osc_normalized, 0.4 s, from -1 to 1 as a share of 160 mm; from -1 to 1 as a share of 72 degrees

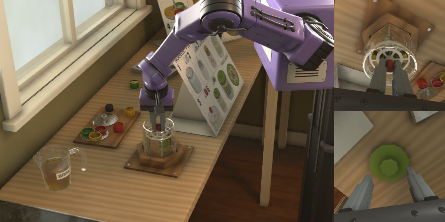R 229 -538 90, 0 0 -100, 64 -77 0, 64. L 454 100 120, -2 -21 -98, 99 -12 0, 17. Base. Camera 466 1516 944, -2 -88 -48, -100 4 -3

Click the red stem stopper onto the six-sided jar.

[0.000, 0.000, 0.000, 0.000, 0.000, 0.000, -0.36, -0.005, 0.000, -0.016, 0.000, 0.000, 0.000, 0.37, 0.000, 0.000, 0.000]
